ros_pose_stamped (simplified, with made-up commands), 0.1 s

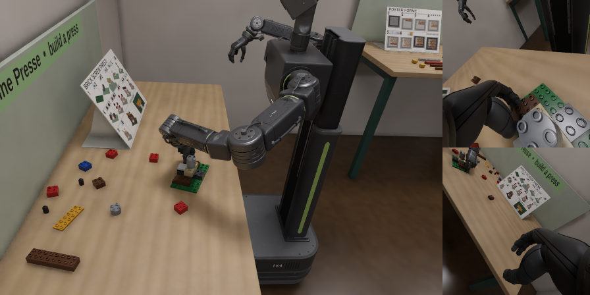R 200 -481 201, 0 0 -100, 95 32 0, 34, tips 13 16 105, 20 62 105, 6 63 105, -8 34 55, -18 32 50. L 435 171 25, -6 13 -99, 31 94 10, 28, tips 13 -17 104, 20 -58 105, 5 -58 104, -9 -36 47, -18 -35 43. Base. Camera 427 1118 737, -10 -82 -56, -100 6 8
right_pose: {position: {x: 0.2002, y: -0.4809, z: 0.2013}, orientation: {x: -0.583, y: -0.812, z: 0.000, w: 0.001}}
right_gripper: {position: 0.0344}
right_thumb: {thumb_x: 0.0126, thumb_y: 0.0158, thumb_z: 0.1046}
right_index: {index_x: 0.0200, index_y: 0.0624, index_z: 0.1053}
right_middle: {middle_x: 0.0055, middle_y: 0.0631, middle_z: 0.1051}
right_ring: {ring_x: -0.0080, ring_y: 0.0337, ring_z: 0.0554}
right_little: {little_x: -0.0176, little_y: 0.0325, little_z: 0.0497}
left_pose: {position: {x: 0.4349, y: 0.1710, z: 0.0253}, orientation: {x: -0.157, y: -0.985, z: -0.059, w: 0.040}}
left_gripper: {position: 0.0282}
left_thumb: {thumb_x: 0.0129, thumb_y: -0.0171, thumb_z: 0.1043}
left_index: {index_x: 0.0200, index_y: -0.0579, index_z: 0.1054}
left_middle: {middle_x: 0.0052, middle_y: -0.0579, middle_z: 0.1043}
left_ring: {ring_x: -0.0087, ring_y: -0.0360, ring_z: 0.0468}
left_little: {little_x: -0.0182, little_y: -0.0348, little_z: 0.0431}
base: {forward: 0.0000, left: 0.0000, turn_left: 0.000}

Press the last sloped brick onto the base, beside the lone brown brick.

right_pose: {position: {x: 0.2003, y: -0.4807, z: 0.2016}, orientation: {x: -0.583, y: -0.812, z: 0.000, w: 0.000}}
right_gripper: {position: 0.0348}
right_thumb: {thumb_x: 0.0125, thumb_y: 0.0158, thumb_z: 0.1046}
right_index: {index_x: 0.0200, index_y: 0.0626, index_z: 0.1053}
right_ring: {ring_x: -0.0081, ring_y: 0.0338, ring_z: 0.0554}
right_little: {little_x: -0.0179, little_y: 0.0329, little_z: 0.0494}
left_pose: {position: {x: 0.4345, y: 0.1714, z: 0.0253}, orientation: {x: -0.156, y: -0.985, z: -0.059, w: 0.041}}
left_gripper: {position: 0.0299}
left_thumb: {thumb_x: 0.0129, thumb_y: -0.0161, thumb_z: 0.1043}
left_index: {index_x: 0.0190, index_y: -0.0600, index_z: 0.1054}
left_middle: {middle_x: 0.0052, middle_y: -0.0589, middle_z: 0.1043}
left_ring: {ring_x: -0.0090, ring_y: -0.0354, ring_z: 0.0472}
left_little: {little_x: -0.0176, little_y: -0.0340, little_z: 0.0438}
base: {forward: -0.0001, left: -0.0002, turn_left: 0.001}
